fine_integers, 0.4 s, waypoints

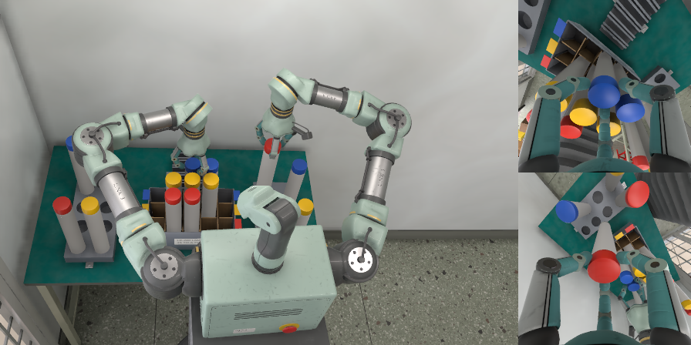R 448 -91 1174, 1 0 -100, -33 94 0, 41, tips 0 -29 146, 24 14 146, -25 15 146. L 490 132 1040, 0 1 -100, 90 -43 0, 48, tips 0 32 146, 28 -16 146, -28 -16 146. Base. Camera -426 190 2264, 57 -17 -80, -12 -99 12
44759,-9135,117351,-5221,30909,10,4105,0,-2891,14564,2375,1368,14571,-2521,1486,14574,48995,13246,104039,-26508,-16753,-34,4823,0,3230,14636,2804,-1605,14644,-2758,-1573,14643,0,0,0

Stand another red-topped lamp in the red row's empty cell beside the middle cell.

37485,2340,117287,-5004,30978,5,2608,0,-889,13721,-147,-78,13229,-12,6,13231,49849,15768,108159,-26523,-16761,-31,5663,0,3609,14641,3164,-1838,14648,-3121,-1808,14647,-4,11,0
